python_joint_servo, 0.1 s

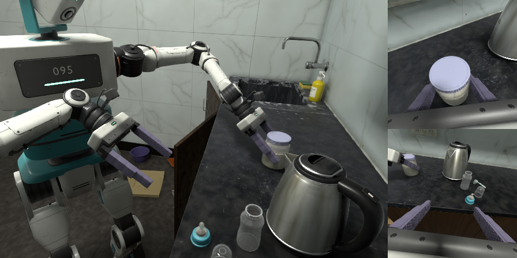R joints 77 12 -90 127 -158 83 79, 422 121 112, 68 49 -55, 59 -81 1, 120. L joints 65 93 -83 111 -141 39 64, 520 533 45, 73 22 -65, 29 -96 0, 78. Torso joints 327. Camera 871 -136 482, -69 57 -45, 63 78 3
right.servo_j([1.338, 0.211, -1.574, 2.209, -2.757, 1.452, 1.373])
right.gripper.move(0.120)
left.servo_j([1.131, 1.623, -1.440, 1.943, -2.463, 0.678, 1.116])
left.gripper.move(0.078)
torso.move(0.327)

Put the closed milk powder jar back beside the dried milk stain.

left.servo_j([1.125, 1.619, -1.444, 1.940, -2.477, 0.673, 1.127])
left.gripper.move(0.074)
